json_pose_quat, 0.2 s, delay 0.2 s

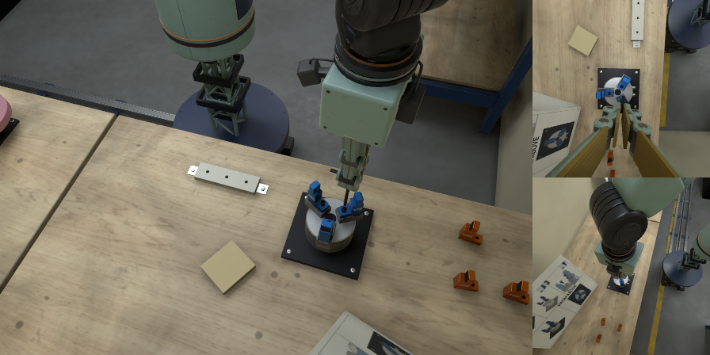R 563 -627 212, 0 -1 -100, 12 99 -1, 4. Camera 582 -992 778, -22 48 -85, 95 32 -6
{"arm": {"position": [0.563, -0.627, 0.212], "rotation": [0.002, 0.059, 0.998, -0.003], "gripper": 0.004}}

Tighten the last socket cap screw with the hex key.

{"arm": {"position": [0.558, -0.627, 0.216], "rotation": [0.000, -0.251, 0.968, 0.000], "gripper": 0.000}}
